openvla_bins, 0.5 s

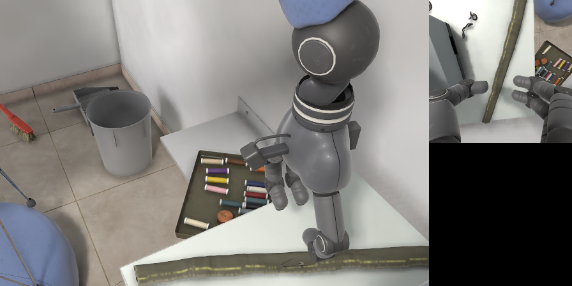R 111 101 591, 1 74 67, -27 -65 71, 43, tips 0 -34 158, 15 32 160, -15 32 160. Camera 1318, 0 -74 -67

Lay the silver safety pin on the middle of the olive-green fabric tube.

done
